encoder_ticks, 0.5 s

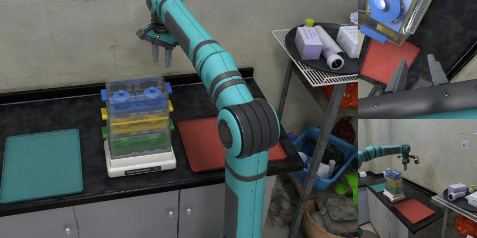R joints -33 3 84 0 93 57, 580 339 1081, 0 0 -100, 41 91 0, 38. Base. Camera -653 77 1893, 75 12 -65, 18 -98 2
1672,2077,3006,2051,3107,2701,38,0,0,2048

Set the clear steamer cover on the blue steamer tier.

1781,2133,3017,2047,3040,2743,38,0,0,2048
